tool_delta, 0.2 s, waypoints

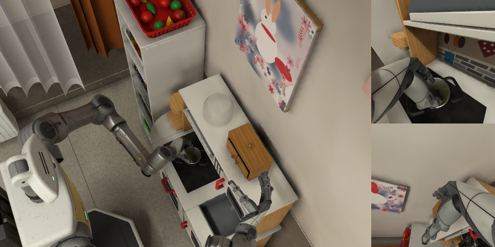R 181 1239 466, -30 -13 95, 88 35 32, 104, tips 9 -10 133, 25 112 135, 7 113 135, -11 113 131. L 3 1745 787, 52 85 -7, -8 -3 -100, 29, tips 13 -16 134, 16 -76 136, 7 -48 70, -11 -45 62. Camera 2450, -1 88 47, 100 1 0

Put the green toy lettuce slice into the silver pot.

R500500501500500500500 L500501500500500499501t500501500i500500500m500500500r500500500
